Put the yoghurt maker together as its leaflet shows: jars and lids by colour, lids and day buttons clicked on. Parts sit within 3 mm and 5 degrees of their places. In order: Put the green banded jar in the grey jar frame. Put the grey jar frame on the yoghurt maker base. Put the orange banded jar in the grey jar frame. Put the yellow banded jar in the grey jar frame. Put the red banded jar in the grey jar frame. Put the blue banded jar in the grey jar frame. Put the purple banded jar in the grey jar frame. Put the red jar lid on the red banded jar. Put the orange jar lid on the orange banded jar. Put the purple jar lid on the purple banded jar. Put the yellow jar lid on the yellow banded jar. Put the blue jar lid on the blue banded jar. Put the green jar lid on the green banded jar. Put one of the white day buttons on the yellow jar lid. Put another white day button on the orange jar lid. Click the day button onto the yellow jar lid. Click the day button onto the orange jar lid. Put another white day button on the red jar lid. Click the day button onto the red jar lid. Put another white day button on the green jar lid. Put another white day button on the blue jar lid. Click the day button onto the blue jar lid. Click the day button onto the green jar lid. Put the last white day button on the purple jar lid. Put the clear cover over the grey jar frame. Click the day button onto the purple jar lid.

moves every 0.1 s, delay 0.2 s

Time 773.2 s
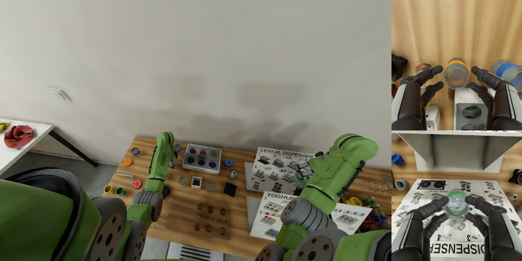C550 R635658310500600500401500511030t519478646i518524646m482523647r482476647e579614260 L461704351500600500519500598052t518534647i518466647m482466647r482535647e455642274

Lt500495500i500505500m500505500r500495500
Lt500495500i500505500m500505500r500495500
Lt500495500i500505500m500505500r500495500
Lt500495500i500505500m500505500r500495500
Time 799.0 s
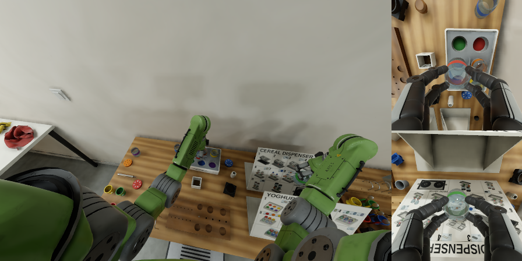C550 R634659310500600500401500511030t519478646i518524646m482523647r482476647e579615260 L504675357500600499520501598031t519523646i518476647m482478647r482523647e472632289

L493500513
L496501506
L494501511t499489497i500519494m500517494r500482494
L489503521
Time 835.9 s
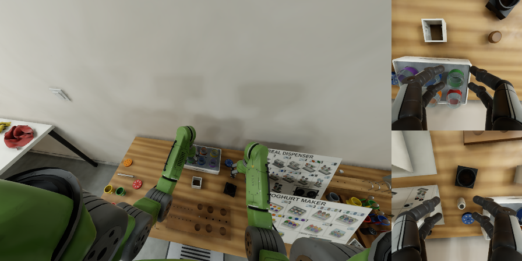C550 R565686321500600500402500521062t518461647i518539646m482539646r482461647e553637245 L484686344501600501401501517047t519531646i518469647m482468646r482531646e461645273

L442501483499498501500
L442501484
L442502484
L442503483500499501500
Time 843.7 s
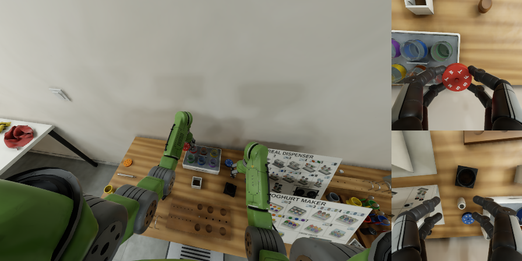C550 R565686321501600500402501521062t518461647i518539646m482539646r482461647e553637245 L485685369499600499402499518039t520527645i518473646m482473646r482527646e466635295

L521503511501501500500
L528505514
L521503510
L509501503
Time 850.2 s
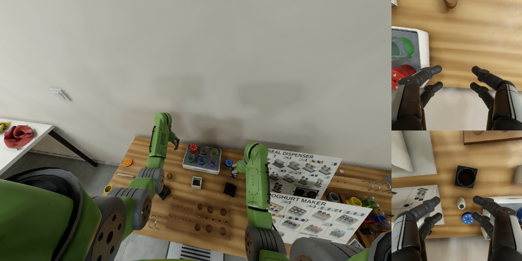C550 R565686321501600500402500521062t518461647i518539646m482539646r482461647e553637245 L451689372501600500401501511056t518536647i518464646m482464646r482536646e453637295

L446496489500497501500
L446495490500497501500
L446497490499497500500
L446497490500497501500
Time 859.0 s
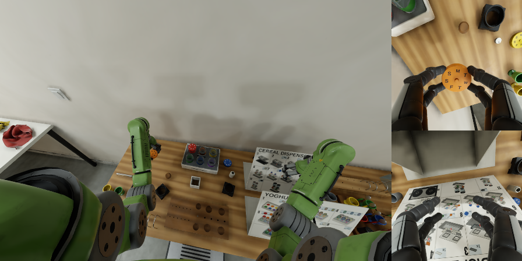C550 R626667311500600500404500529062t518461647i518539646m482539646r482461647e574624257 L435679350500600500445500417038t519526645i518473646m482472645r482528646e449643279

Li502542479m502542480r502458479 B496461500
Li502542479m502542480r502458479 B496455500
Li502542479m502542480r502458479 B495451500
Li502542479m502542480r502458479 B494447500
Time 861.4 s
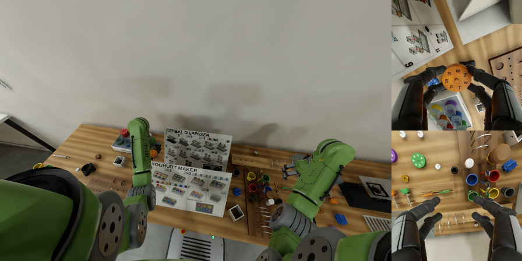C550 R625667311499600500404499529062t518461647i518539646m482539646r482461647e573624258 L434679351500600500445500417038t519526645i518473646m482472646r482528646e447643280

Lt498470487i503542479m503542481r503458479 B498483500
Li503542479m503542481r503458479 B499489500
Li503542479m503542481r503458479
Li503542479m503542480r503458479
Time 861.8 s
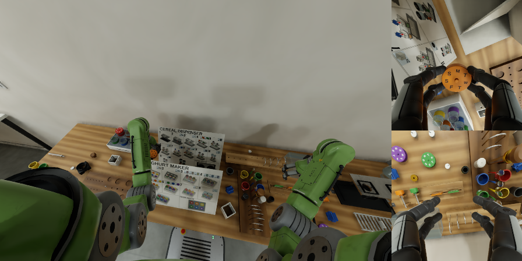C550 R625667312499600500404499529062t518461647i518539646m482539646r482461647e572624258 L433679351500600500445500417038t519526646i518473646m482472646r482528646e447643280

Li503542479m503542480r503458479
Li503542479m503542480r503458479
Li503542479m503542480r503458479
Li503542479m504542480r503458479
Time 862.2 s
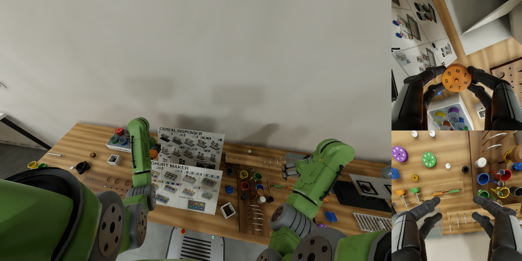C550 R626667311500600500404500529062t518461647i518539646m482539646r482461647e574624257 L434679351500600500445500417038t519526646i518473646m482472646r482528646e449643279

Li503542479m504542480r503458479
Li504542479m504542480r504458479
Li504542479m504542480r504458479
Li504542479m504542480r504458479
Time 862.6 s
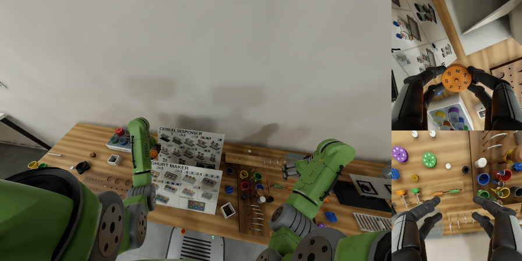C550 R625667311500600500404500529062t518461647i518539646m482539646r482461647e573624257 L434679351500600500445500417038t519526646i518473646m482472646r482528646e448643280

Li504542479m504542480r504458479
R502501496 Li504542479m504542480r504458479
R506505490 Li504542479m504542481r504458479
R511511482 Li504542479m504542481r504458479
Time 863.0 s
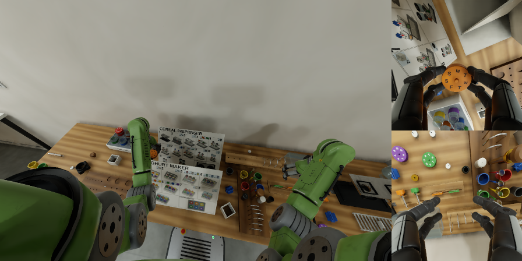C550 R626667311500600500404500529062t518461647i518539646m482539646r482461647e574624257 L434679351500600500445500417038t519526646i518473646m482472646r482528646e448643279

R517516475500501499500 Li504542479m504542480r504458479
R523519469 Li504542479m504542480r504458479
R528521465 Li504542479m504542481r504458479
R531521462500501500500 Li504542479m504542481r504458479
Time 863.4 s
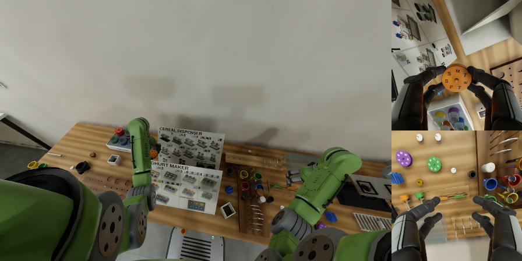C550 R632674302500600500404500529062t518461647i518539646m482539646r482461647e574627253 L434679351500600500445500417038t519526646i518473646m482472646r482528646e448643280

R533519462500502500500 Li504542479m504542481r504458479
R534518462500502499500 Li504542479m504542481r504458479
R536516463500502499500 Li504542479m504542481r504458479
R536517463500502499500 Li504542479m504542481r504458479
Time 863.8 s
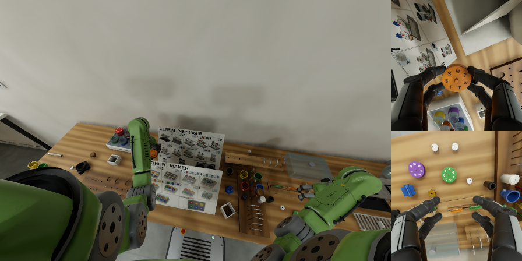C550 R646682287500600500405499531062t518461647i518539646m482539646r482461647e579630250 L434679351500600500445500417038t519526646i518473646m482472646r482528646e448643280

R536519465500502499500 Li504542479m504542481r504458479
R533524466500502499500 Li504542479m504542481r504458479
R530529468 Li504542479m504542481r504458479
R522527474500501499500 Li504542479m504542481r504458479
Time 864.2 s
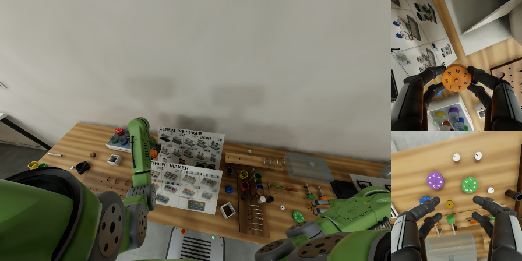C550 R661691272499600501406499534062t518461647i518539646m482539646r482461647e588630247 L434679351500600500445500417038t519526646i518473646m482472646r482528646e448643280

R511515485 Li504542479m504542481r504458479
R504506493499501498500 Li504542479m504542481r504458479
R503506494 Li504542479m504542481r504458479
R504513492 Li504542479m504542481r504458479
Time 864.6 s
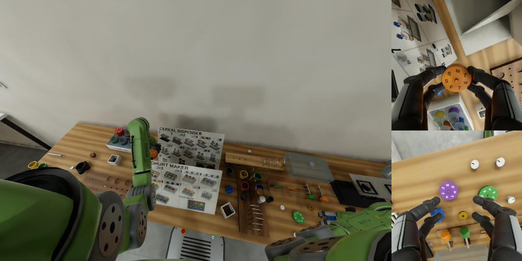C550 R667698265499600501406499535062t518461647i518539646m482539646r482461647e592630246 L434679351500600500445500417038t519526646i518473646m482472646r482528646e447643280

R507523488500501500500 Li504542479m504542481r504458479
R507524489 Li504542479m504542481r504458479
R504514493 Li504542479m504542481r504458479
Li504542479m504542481r504458479
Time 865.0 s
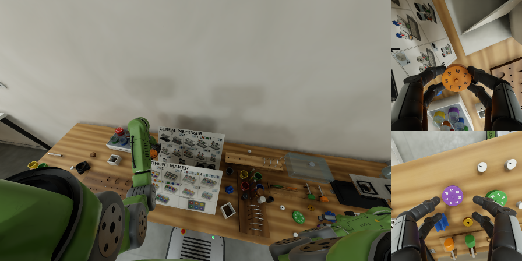C550 R670707261499600500407500536062t518461647i518539646m482539646r482461647e596631245 L434679351500600500445500417038t519526646i518473646m482472646r482528646e448643280

Li504542479m504542481r504458479
Li504542479m504542481r504458479
Li504542479m504542481r504458479
Li504542479m504542481r504458479
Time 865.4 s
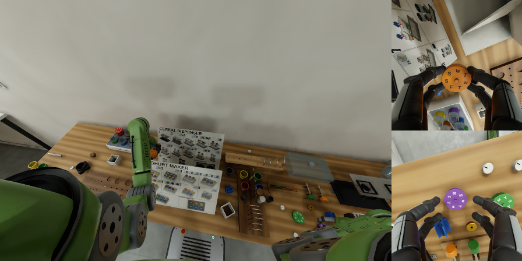C550 R670708261500600500407500536062t518461647i518539646m482539646r482461647e596631245 L434679351500600500445500417038t519526646i518473646m482472646r482528646e448643280

Li504542479m504542481r504458479
Li504542479m504542481r504458479
Li504542479m504542481r504458479
Li504542479m504542481r504458479
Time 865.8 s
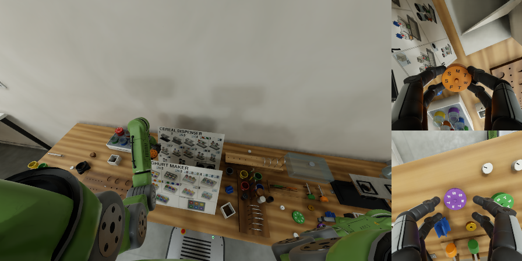C550 R670708261500600500407500536062t518461647i518539646m482539646r482461647e596631245 L434679351500600500445500417038t519526646i518473646m482472646r482528646e448643280

R499502499 Li504542479m504542481r504458479
R501507497 Li504542479m504542481r504458479
R502512496501501500500 Li504542479m504542481r504458479
R502513497 Li504542479m505542481r504458479
R500514498 Li504542479m505542481r504458479
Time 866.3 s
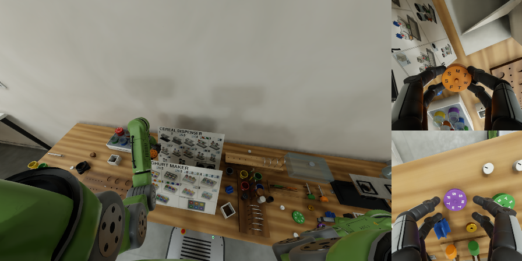C550 R671710260500600500407500536062t518461647i518539646m482539646r482461647e598631244 L434679351500600500445500417038t519526646i518473646m482472646r482528646e448643280

R499513499 Li504542479m505542481r504458479
R498512499 Li504542479m505542481r505458479
R499508500500500499500 Li505542479m505542481r505458479
R499505500 Li505542479m505542481r505458479
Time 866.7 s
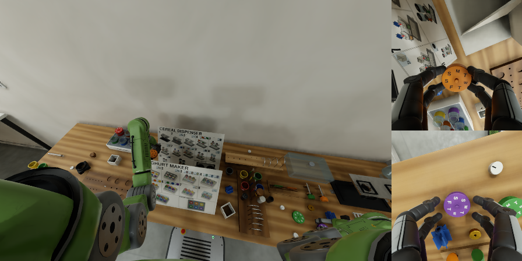C550 R671716260499600501407499537062t518461647i518539646m482539646r482461647e599631245 L434679351500600500445500417038t519526646i518473646m482472646r482528646e448643280

R499502499 Li505542479m505542481r505458479
Li505542479m505542481r505458479
R499501499 Li505542479m505542481r505458479
Li505542479m505542481r505458479
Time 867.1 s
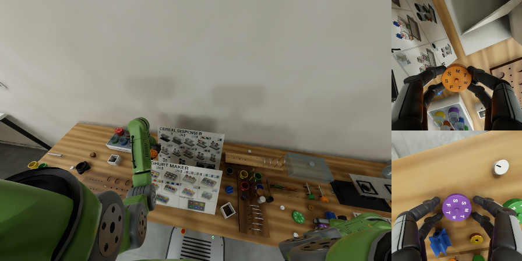C550 R671718260500600500407500537062t518461647i518539646m482539646r482462647e599631245 L434679351500600500445500417038t519526646i518473646m482472646r482528646e448643280

Rr500499500 Li505542479m505542481r505458479
Li505542479m505542481r505458479
Li505542479m505542481r505458479
Ri500500501 Li505542479m505542481r505458479
Li505542479m505542481r505458479
Li505542479m505542481r505458479
Rt500505500i500495500m500495500r500505500 Li505542479m505542481r505458479
R499500499 Li505542479m505542481r505458479
Rt500505500m500495500 Li505542479m505542481r505458479
Rt500505500i500495500m500495500r500505500 Li505542479m505542481r505458479
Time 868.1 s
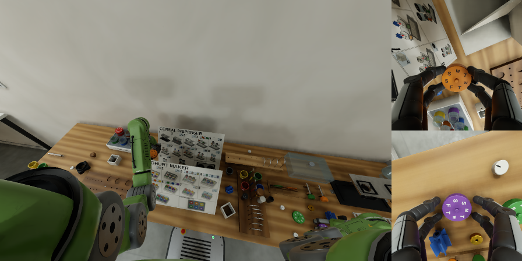C550 R671718260500600500407500537057t518465647i518537647m482536646r482464647e600631245 L434679351500600500445500417038t519526646i518473646m482472646r482528646e448643280

Rt500505500i500495500m500495500r500505500 Li505542479m505542481r505458479
Rt500505500m500495500r500505500 Li505542479m505542481r505458479
Rt500505500i500495500m500495500r500505500 Li505542479m505542481r505458479
Rt500500499i500495500m500501500r500505500 Li505542479m505542481r505458479
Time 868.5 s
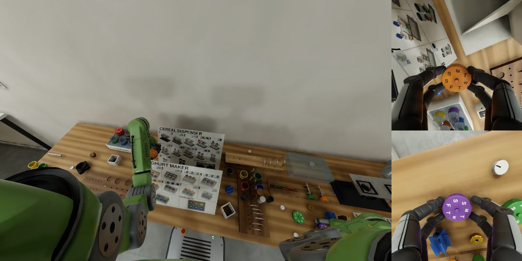C550 R671718260500600500407500537048t518470647i518534647m482531647r482468647e599631245 L434679351500600500445500417038t519526646i518473646m482472646r482528646e448643280

Rt500499500i500495500r500505500 Li505542479m505542481r505458479
Rt500505499i500494499m500493499r500506499 Li505542479m505542481r505458479
Rt500519495i500476493m500474492r500524492 Li505542479m505542481r505458479
Rt500530489i500461484m500459483r500539483 Li505542479m505542481r505458479
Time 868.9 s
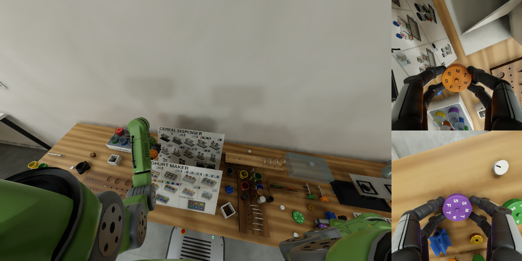C550 R671718260500600500407500537046t518470647i518532647m482532647r482471647e599631245 L434679351500600500445500417038t519526646i518473646m482472646r482528646e448643280

R499498499t500532486i500456479m500455478r500544478 Lt498470487i505542479m505542481r505458479
R499493499 Li505542479m505542481r505458479
R499486500m500457479 Li505542479m505542481r505458479
R498478501 Li505542479m505542481r505458479
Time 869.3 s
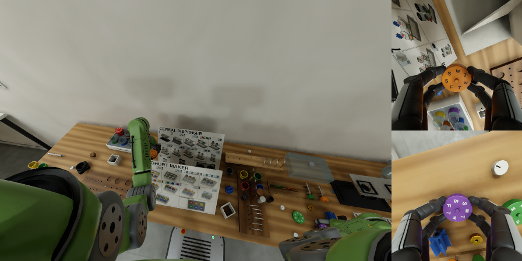C550 R671717260500600500407500537039t520474646i518529646m482528646r482474646e599632245 L434679351500600500445500417038t518526646i518473646m482472646r482528646e448643280

R495471505500499500500 Li505542479m505542481r505458479
R491465510 Li505542479m505542481r505458479
R487460516500499500500 Li505542479m505542481r505458479
R482457523 Li505542479m505542481r505458479
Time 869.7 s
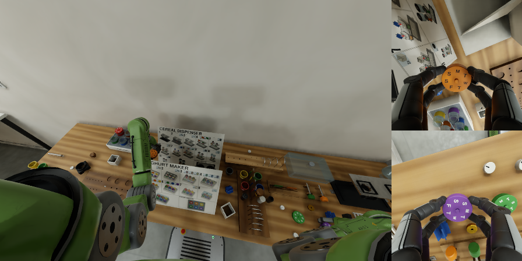C550 R670708261501600500407501536039t520474646i518529646m482528646r482474646e596632245 L434679351500600500445500417038t518526646i518473646m482471646r482528646e448643280

R478458527500498501500 Li505542479m505542481r505458479
R475459530 Li505542479m505542480r505458479
R474461532 Li505542479m505542480r505458479
R473462533500499501500 Li505542479m505542480r505458479
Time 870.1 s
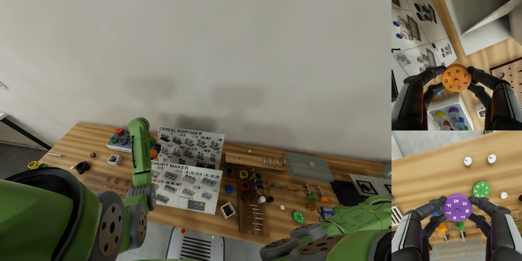C550 R661689272501600500406501534039t520474646i518529646m482528646r482474646e587630247 L434679351500600500445500417038t518526646i518473646m482471646r482528646e448643280

R472464533500498501500e489487510 Li505542479m505542481r505458480
R471465534 Li505542479m505542481r505458480
R470466534 Li505542479m505542480r505458479
R469467534500498501500 Li505542479m505542480r505458479
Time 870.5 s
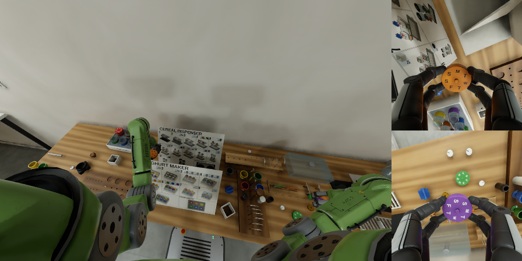C550 R650675286501600500406501533039t520474646i518529646m482528646r482474646e582627251 L434680351500600500445500417038t518526646i518473646m482471646r482528646e448643280

R468468534 Li505542479m505542480r505458479
R467470535 Li505542479m505542481r505458480
R467473536500499501500e493482513 Li505542479m505542481r505458480e500501501
R467476538500498501500e493477514 Li505542479m505542481r505458480e500502501
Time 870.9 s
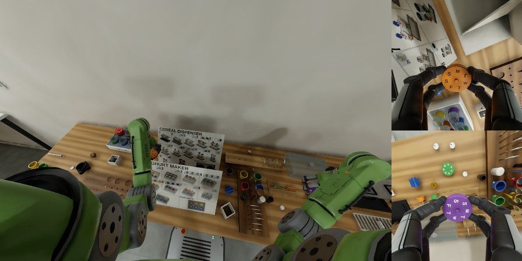C550 R637662300501600500405501531039t520474646i518529646m482528646r482474646e578622255 L434680351500600500445500417038t518526646i518473646m482471646r482528646e448643279

R466479539e493477515 Li505542479m505542480r505458479e500502501
R466481541e494483518 Li505542479m505542480r505458479
R467483542501499501500t498529487i501457480m501457479r501541479e495484520 Li505542479m505542480r505458479e500501501
R466486542i501457480m501457479r501541479e495487521 Li505542479m505542481r505458480
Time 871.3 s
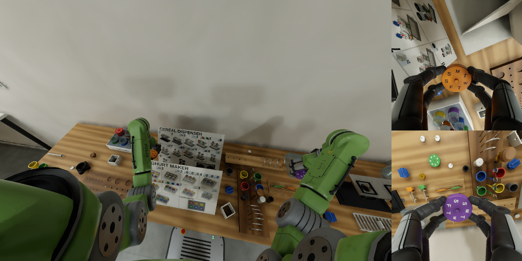C550 R624653317501600500404501530039t520474646i518529646m482528646r482474646e575613261 L434679351500600500445500417038t518526646i518473646m482471646r482528646e448644280

R465487540i501457480m501457479r501541479e494489522 Li505542479m505542481r505458480
R462485537i501457480m501457479r501541479e492489521 Li505542479m505542481r505458480
R465486530i501457480m501457479r501541479e491486517 Li505542479m505542480r505458479e500500501
R475489519i501457480m501457479r501541479 Li505542479m505542480r505458479
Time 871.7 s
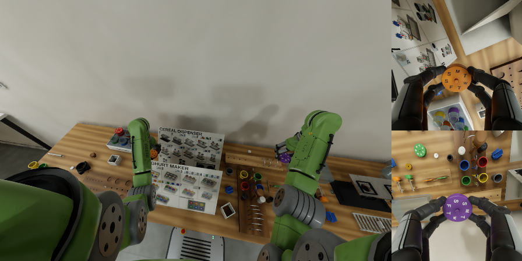C550 R609648334500600500404500529039t519474646i518529646m482529646r482474646e572608270 L434680350500600500445500417038t518526646i518473646m482471646r482528646e448644279

R480491511i501457480m501457479r501541479 Li505542479m505542481r505458480
R476490510i501457480m501457479r501541479 Li505542479m505542481r505458480
R476490510i501457480m501457479r501541479 Li505542479m505542481r505458480
R486494506i501457480m501457479r501541479 Li505542479m505542480r505458479
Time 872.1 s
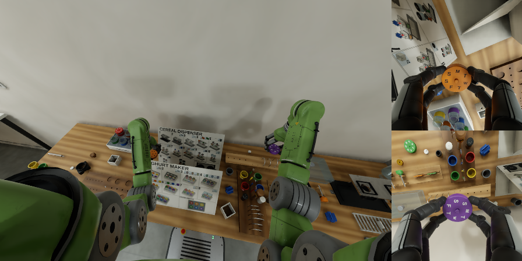C550 R598644341500600500404500529039t519474646i518529646m482529646r482474646e569604273 L434680350500600500445500417038t518526646i518473646m482471646r482528646e448644279

R495498501i502457480m502457479r502541479 Li505542479m505542480r505458479
Ri502457480m502457479r502541479 Li505542479m505542481r505458480
Ri502457480m502457479r502541479 Li505542479m505542481r505458480
Ri502457480m502457479r502541479 Li505542479m505542481r505458480
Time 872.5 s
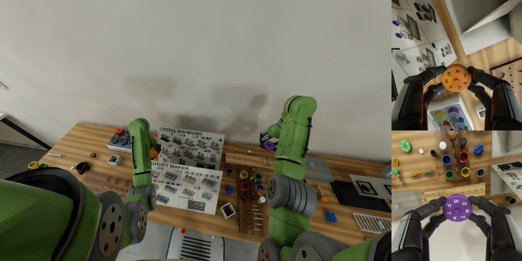C550 R595642343500600501404500529039t519474646i518529646m482529646r482474646e568604274 L434680350500600500445500417038t518526646i518473646m482471646r482528646e448644279

Ri502457480m502457479r502541479 Li505542479m505542480r505458479
R501500498i502457480m502457479r502541479 Li505542479m505542480r505458479
Ri502457480m502457479r502541479 Li505542479m505542481r505458480
Ri502457480m502457479r502541479 Li505542479m505542481r505458480
Ri502457480m502457479r502541479 Li505542479m505542481r505458480
